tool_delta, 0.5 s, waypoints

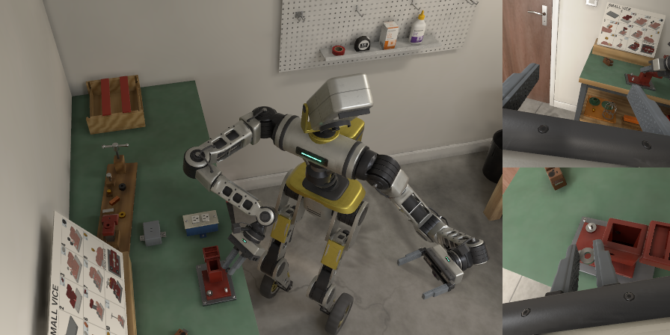R -67 1398 924, -58 65 -50, -66 0 75, 19. L 458 1247 793, -93 7 -37, -37 4 93, 110. Base. Camera 1497, 0 71 70, 100 0 0

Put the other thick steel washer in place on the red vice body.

R467484525503500498482 L500500500 B500500500
